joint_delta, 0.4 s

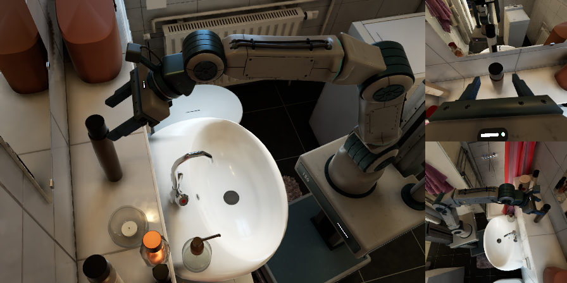R joints -1 17 -23 70 13 43 -8, 697 -178 1442, 75 -21 -62, -27 -96 0, 72. Torso joints 615. Camera 741 287 2040, -27 -47 -84, -90 44 4

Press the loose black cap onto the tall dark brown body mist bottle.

R450384491612422494543538
